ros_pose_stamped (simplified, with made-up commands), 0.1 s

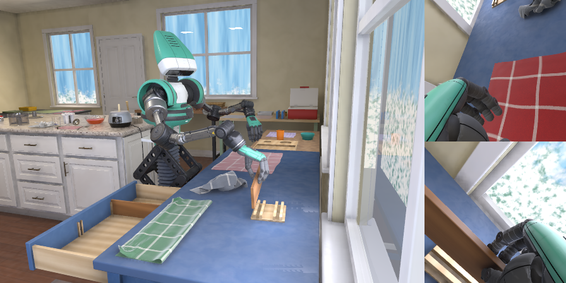R 601 -515 953, 9 -8 -99, 98 20 7, 3, tips 19 38 124, 27 57 125, 4 55 125, -13 53 122, -27 54 109. L 429 202 958, 0 1 -100, -57 82 1, 32, tips 15 -23 124, 21 -70 125, 4 -70 125, -13 -71 122, -28 -73 110. Base. Camera 813 -1618 1329, -32 92 -20, 95 32 -3
right_pose: {position: {x: 0.6008, y: -0.5150, z: 0.9526}, orientation: {x: 0.633, y: 0.772, z: -0.002, w: 0.057}}
right_gripper: {position: 0.0035}
right_thumb: {thumb_x: 0.0191, thumb_y: 0.0375, thumb_z: 0.1242}
right_index: {index_x: 0.0274, index_y: 0.0570, index_z: 0.1249}
right_middle: {middle_x: 0.0043, middle_y: 0.0550, middle_z: 0.1248}
right_ring: {ring_x: -0.0128, ring_y: 0.0531, ring_z: 0.1218}
right_little: {little_x: -0.0273, little_y: 0.0544, little_z: 0.1094}
left_pose: {position: {x: 0.4285, y: 0.2016, z: 0.9585}, orientation: {x: -0.298, y: 0.955, z: 0.003, w: 0.000}}
left_gripper: {position: 0.0324}
left_thumb: {thumb_x: 0.0149, thumb_y: -0.0229, thumb_z: 0.1244}
left_index: {index_x: 0.0214, index_y: -0.0703, index_z: 0.1254}
left_middle: {middle_x: 0.0043, middle_y: -0.0704, middle_z: 0.1253}
left_ring: {ring_x: -0.0129, ring_y: -0.0706, ring_z: 0.1218}
left_little: {little_x: -0.0280, little_y: -0.0731, little_z: 0.1096}
base: {forward: 0.0000, left: 0.0000, turn_left: 0.000}

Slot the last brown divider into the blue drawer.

right_pose: {position: {x: 0.5779, y: -0.5335, z: 0.9692}, orientation: {x: 0.680, y: 0.731, z: 0.022, w: 0.057}}
right_gripper: {position: 0.0000}
right_thumb: {thumb_x: 0.0191, thumb_y: 0.0745, thumb_z: 0.1032}
right_index: {index_x: 0.0194, index_y: 0.0370, index_z: 0.1149}
right_middle: {middle_x: 0.0048, middle_y: 0.0444, middle_z: 0.1192}
right_ring: {ring_x: -0.0117, ring_y: 0.0468, ring_z: 0.1190}
right_little: {little_x: -0.0272, little_y: 0.0545, little_z: 0.1093}
left_pose: {position: {x: 0.4278, y: 0.2014, z: 0.9587}, orientation: {x: -0.298, y: 0.955, z: 0.003, w: 0.001}}
left_gripper: {position: 0.0329}
left_thumb: {thumb_x: 0.0148, thumb_y: -0.0226, thumb_z: 0.1242}
left_index: {index_x: 0.0218, index_y: -0.0708, index_z: 0.1255}
left_middle: {middle_x: 0.0043, middle_y: -0.0703, middle_z: 0.1258}
left_little: {little_x: -0.0278, little_y: -0.0727, little_z: 0.1097}
base: {forward: 0.0001, left: -0.0001, turn_left: 0.000}
